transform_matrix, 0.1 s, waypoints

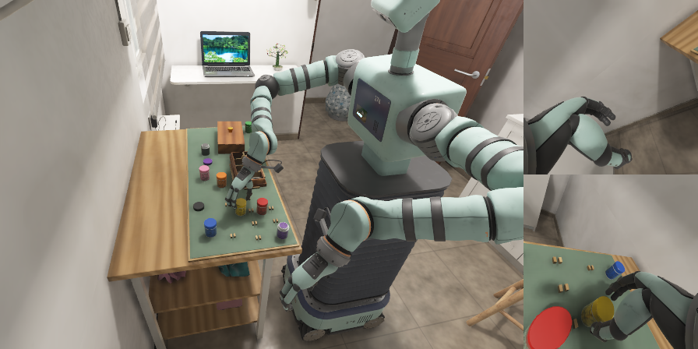R 501 48 62, 0 2 -100, 86 51 1, 47, tips 13 10 104, 20 69 105, 6 69 105. L 442 438 146, 0 -1 -100, -90 -43 0, 50, tips 12 -8 104, 20 -70 105, 5 -70 105. Base. Camera 617 729 695, -20 -77 -60, -98 21 6
right matrix: -0.506 0.862 -0.001 0.501 0.862 0.506 0.017 0.048 0.016 0.007 -1.000 0.062; gripper: 0.047; thumb: 0.013 0.010 0.104; index: 0.020 0.069 0.105; middle: 0.006 0.069 0.105
left matrix: 0.426 -0.905 0.003 0.442 -0.905 -0.426 -0.006 0.438 0.007 0.000 -1.000 0.146; gripper: 0.050; thumb: 0.012 -0.008 0.104; index: 0.020 -0.070 0.105; middle: 0.005 -0.070 0.105
base: 0.000 0.000 0.000

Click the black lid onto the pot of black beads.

right matrix: -0.506 0.862 -0.003 0.505 0.862 0.506 0.017 0.047 0.016 0.006 -1.000 0.075; gripper: 0.051; thumb: 0.013 0.007 0.104; index: 0.020 0.071 0.106; middle: 0.006 0.072 0.106
left matrix: 0.419 -0.908 -0.001 0.442 -0.908 -0.419 -0.001 0.438 0.000 0.001 -1.000 0.146; gripper: 0.051; index: 0.020 -0.071 0.105; middle: 0.005 -0.071 0.105
base: 0.001 0.001 -0.001
